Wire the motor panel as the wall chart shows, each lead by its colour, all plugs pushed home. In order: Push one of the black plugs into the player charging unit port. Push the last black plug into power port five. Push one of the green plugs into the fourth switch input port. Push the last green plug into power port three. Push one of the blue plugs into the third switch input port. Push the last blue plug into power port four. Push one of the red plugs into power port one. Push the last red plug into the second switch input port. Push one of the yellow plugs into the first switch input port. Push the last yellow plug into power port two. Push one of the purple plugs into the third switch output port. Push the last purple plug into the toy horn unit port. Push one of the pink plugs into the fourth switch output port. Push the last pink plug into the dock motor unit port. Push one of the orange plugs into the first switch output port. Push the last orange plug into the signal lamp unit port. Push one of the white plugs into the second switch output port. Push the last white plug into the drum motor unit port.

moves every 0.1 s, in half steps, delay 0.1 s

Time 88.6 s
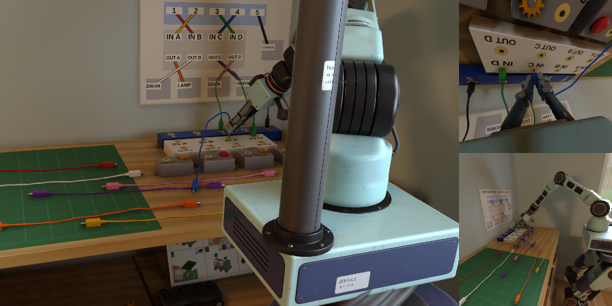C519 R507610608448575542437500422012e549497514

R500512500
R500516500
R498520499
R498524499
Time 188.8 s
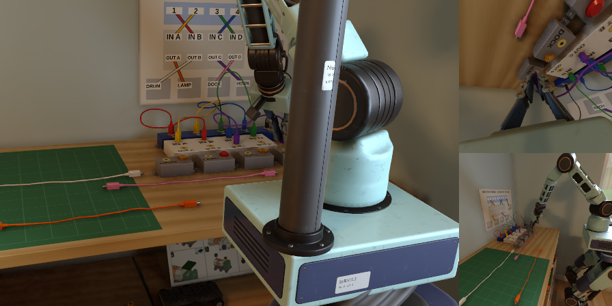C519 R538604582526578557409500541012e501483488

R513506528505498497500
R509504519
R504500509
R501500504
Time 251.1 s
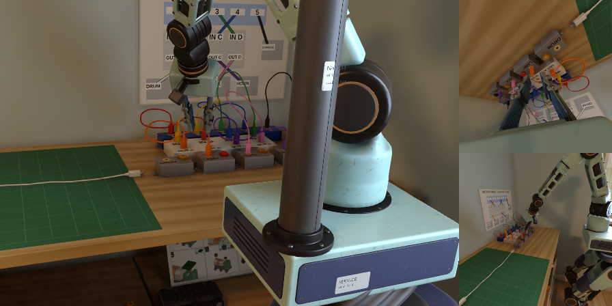C519 R484592554504586551400500508037e501468460

R493498457479470500500
R494502455479470500500
R493504452478468498500
R493504452478468496500
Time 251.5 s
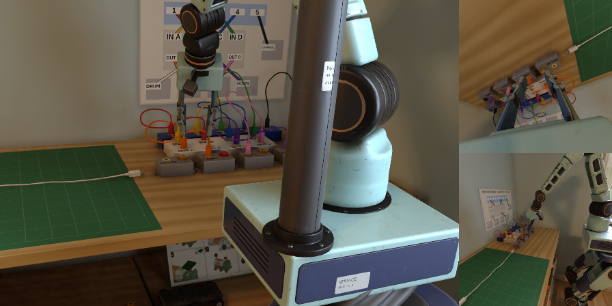C519 R482591545495593537401500485046e515463464

R493504452478470496500
R493504452479470494500
R494504455481470495500
R494504455481470493500
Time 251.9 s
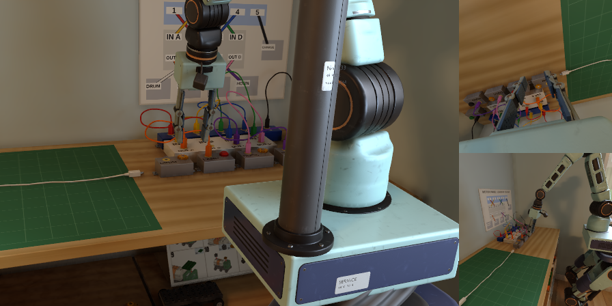C519 R481592534492597521408501462046e520462466

R492504460482470491500
R488506468480470488500
R484504481482470489500
R481504495482468489500
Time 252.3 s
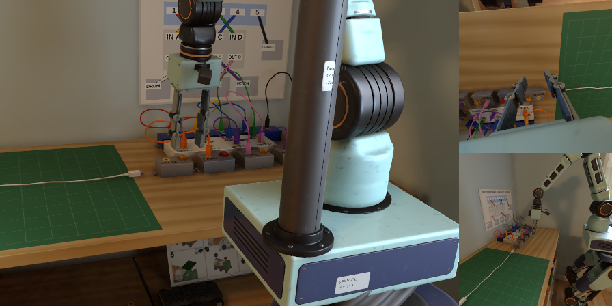C519 R479593526496600506419500441046e519464470

R476504510485470487500
R471504521485470486500
R470502527487470486500
R467502530487470486500
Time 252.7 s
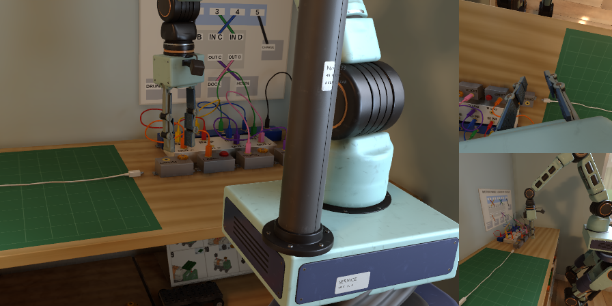C519 R473594529507600494435500424046e512472480

R469504531490470485500
R469504531490470483500
R469502531492470483500
R468502533492470483500
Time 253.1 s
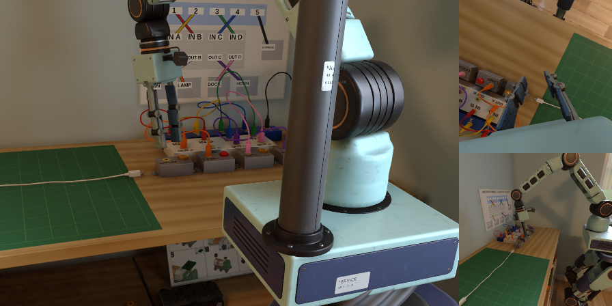C519 R466594536521597489454500411046e502483488

R468504533495470482500
R468504533495468480500
R469504531497468481500
R469506529497470481500
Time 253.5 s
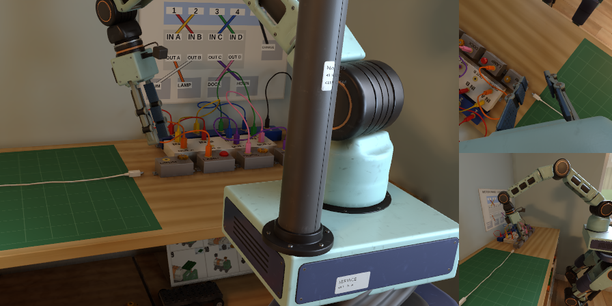C519 R459595543537592491477500403046e490498493

R470508527499470481500
R469512521499470481500
R472516513501468482500
R473520507503468480500
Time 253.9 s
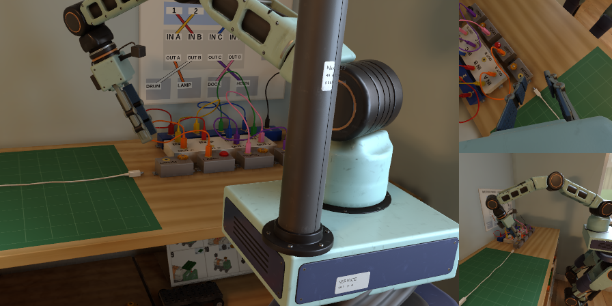C519 R452597548552586499500499400046e480513493

R474522503503470480500
R475526499503470480500
R474528497505470483500
R472528494507472483500
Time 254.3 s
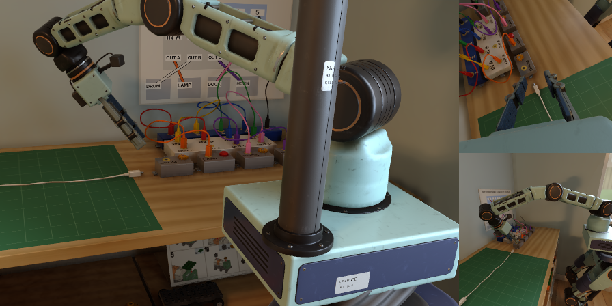C519 R447602548562577514523500403046e471525488

R474528495506476485500
R476526495505482489500
R482520497504486493500
R486516498
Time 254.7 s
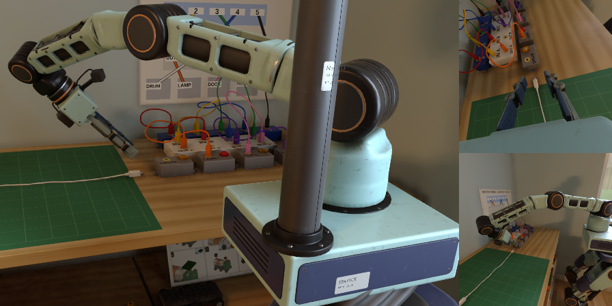C519 R441607547566569528539500408046e466533483

R490510499501496498500
hold
R498502499
hold
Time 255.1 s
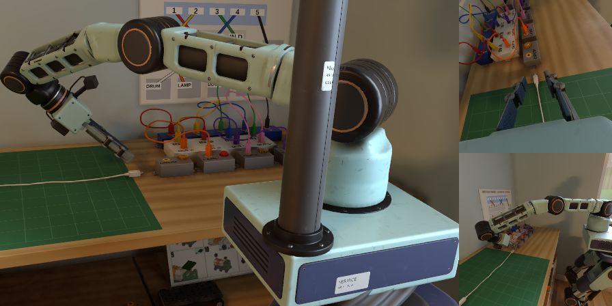C519 R439609547567568530541500409046e465536483

hold
R502504501500500500481
R503508503
R508520508
R511532511
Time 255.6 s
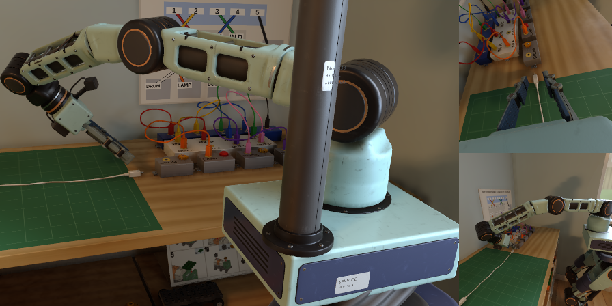C519 R440611548567568530542500409028e465537483

R514542510
R512542510
R509534507
R503524503
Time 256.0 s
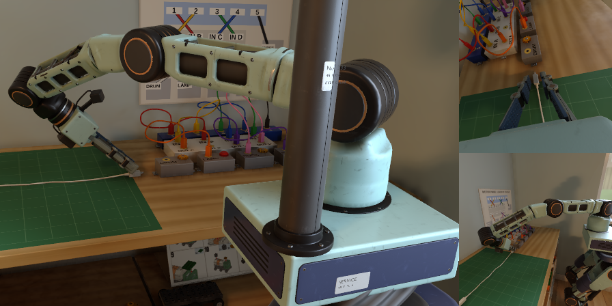C519 R443619550567568530541500409027e466542484

R500514500
R500508500499500502500
hold
R500510500499500502490
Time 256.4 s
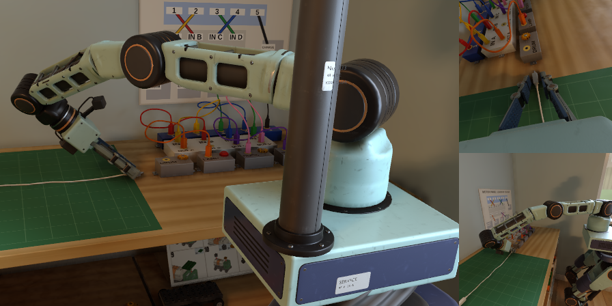C519 R443621550566568531541500409027e466542485

R500510500500500500490
R499510502498500499490
R499508504499500502491
R499508502499500502492
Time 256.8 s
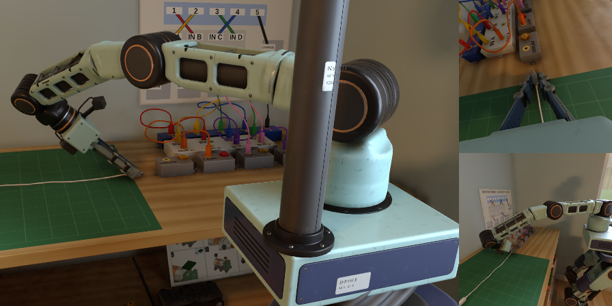C519 R443621550567568530541500409015e466543485

R500508500499500502493
R500508500499500502494
R500508500499500502494
R498508499498500499500
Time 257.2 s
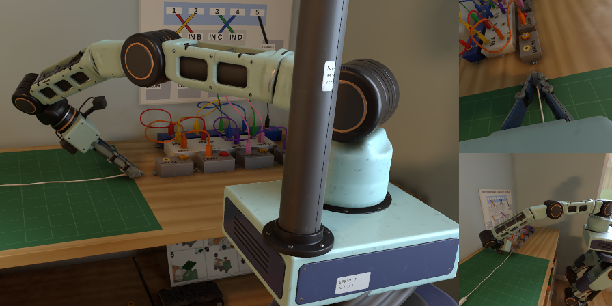C519 R443621550566568531541501409012e466542485

hold
hold
hold
hold
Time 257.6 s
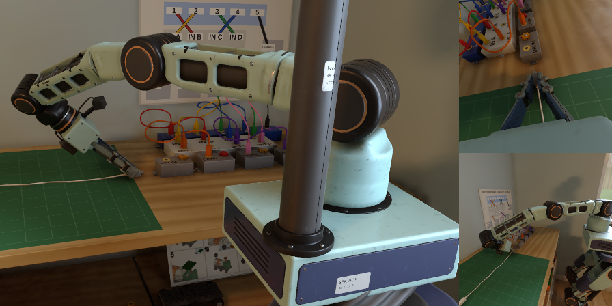C519 R443621550567568530541500409012e466544485

hold
R500506500
R500504500
R500496500
R500488500499500502500
R502472501499502504500
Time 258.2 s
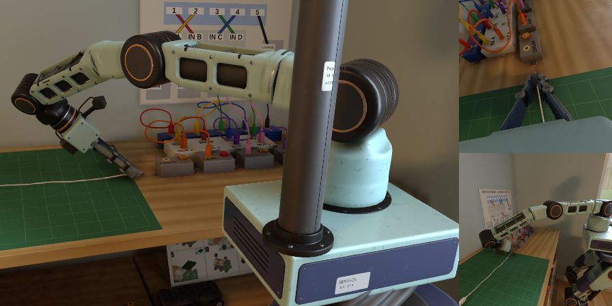C519 R443621550567568530541500409012e466541485

R503460503498504506500
R509456507495506509500
R512458510492508512500
R517464513490512520500
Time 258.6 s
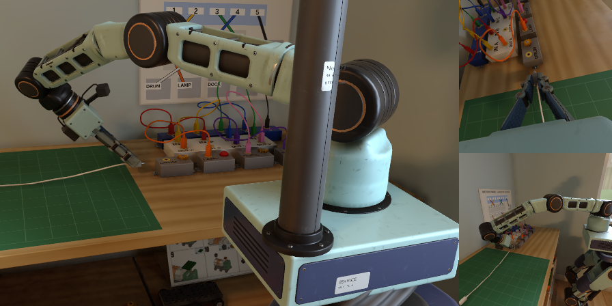C519 R444612551563573527538500408012e469529487

R520470516491516526500
R522476519490516528500
R522480519490516528500
R523480521491518531500
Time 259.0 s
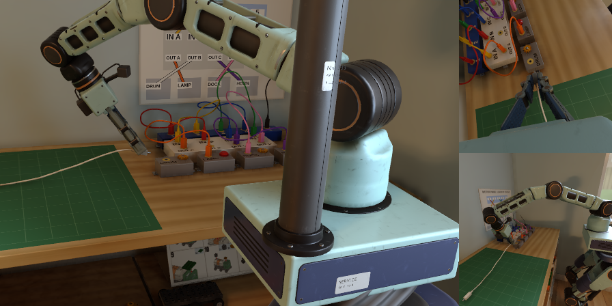C519 R449606555550585515528500404012e480514494

R523480521493518531500
R524480519493518531500
R523480521495518532500
R523480521495516532500
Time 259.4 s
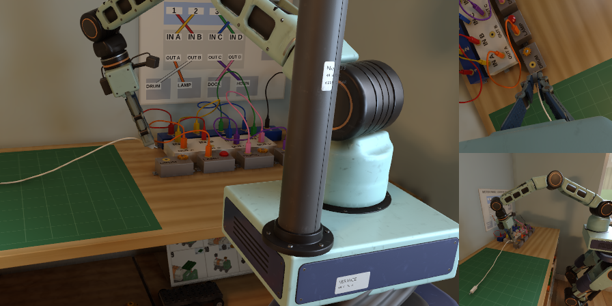C519 R454602559530595504514500401012e493502499

R521480520497516532500
R523478521497518532500
R523478521499518533500
R523480521499516533500
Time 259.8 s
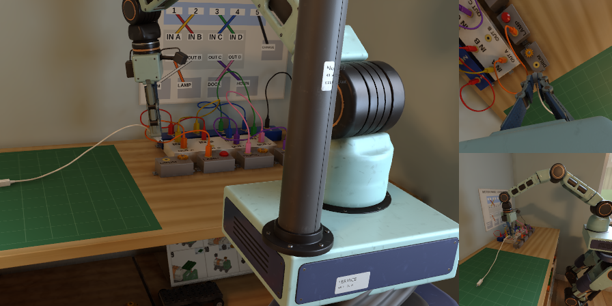C519 R459597564506600500501500400012e508491501

R521480520499516533500
R523480523502518532500
R525480522503518532500
R523480521505518533500
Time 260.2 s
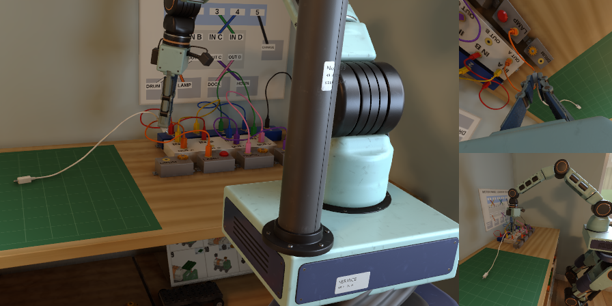C519 R464593569481598502488500401012e523484501

R523482523505516533500
R525488523506516531500
R527494524507518533500
R527500524508516531500
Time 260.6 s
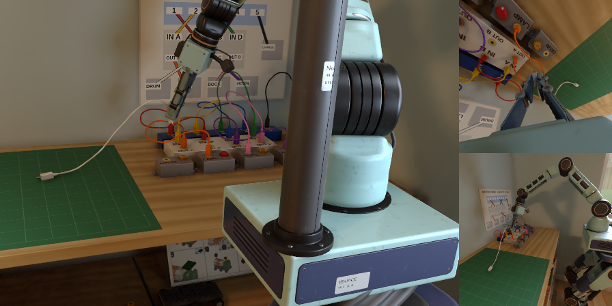C519 R469590574459591511475500403012e539481501

R530504525508516529500
R533510522507514527500
R541514518508512523500
R551524516508510517500
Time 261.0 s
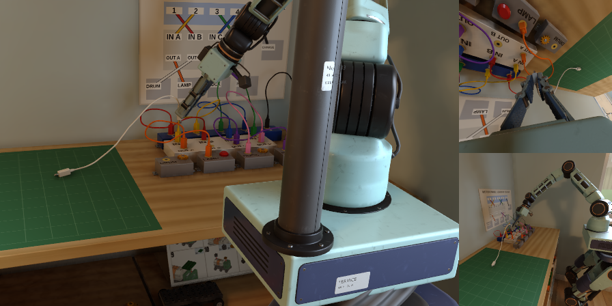C519 R477591579443579522463500407012e557485503

R559532512505506512500
R559540510
R557542510
R547538517500502500500
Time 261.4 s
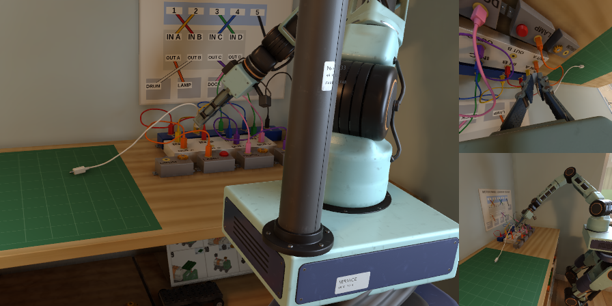C519 R489598581438574527460500408012e571492505

R533532524500502500500
R517524528
R505516526
R500508523
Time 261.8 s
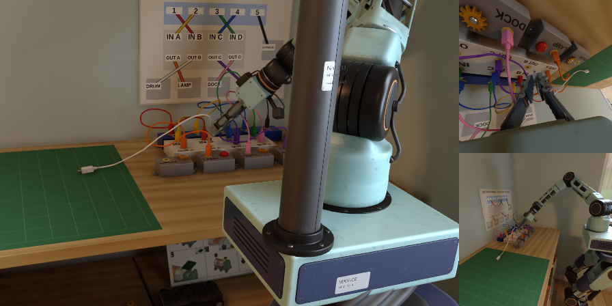C519 R495605586438574527460499409012e573498509

R498504516
R500502508
R499500504
hold
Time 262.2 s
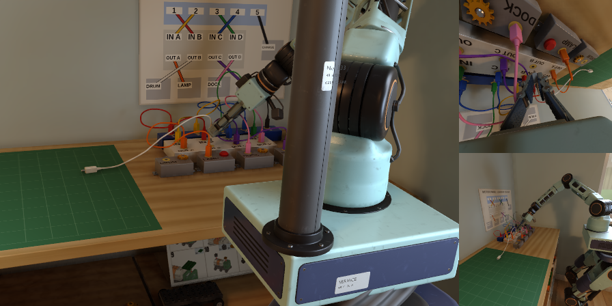C519 R495606589439574527459500409012e572500510

hold
hold
R501502498
R501506498502500501500
R500512500
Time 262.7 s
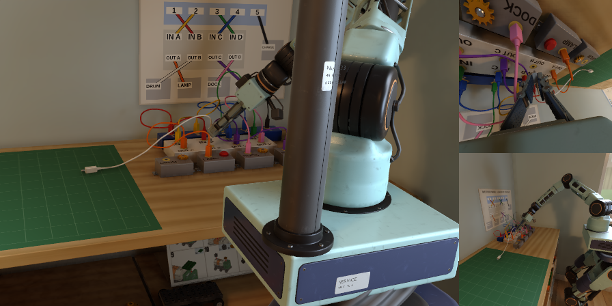C519 R495606589439574528459500409012e572500510

R500514500
R502514501
R502512501
R500510500
